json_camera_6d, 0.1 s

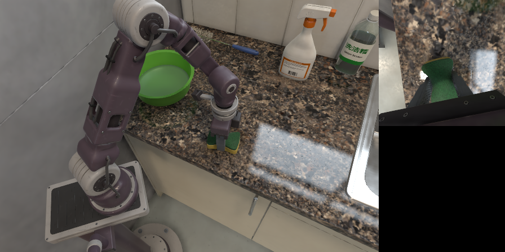R 105 42 806, 9 56 83, 30 -81 51, 47. Camera 716, -9 -56 -82
{"arm": {"position": [0.105, 0.042, 0.806], "rotation": [-0.950, -0.200, 0.242, 0.300, -0.806, 0.511], "gripper": 0.047}}

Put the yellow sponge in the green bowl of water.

{"arm": {"position": [0.114, 0.004, 0.832], "rotation": [-0.950, -0.201, 0.239, 0.299, -0.804, 0.515], "gripper": 0.045}}
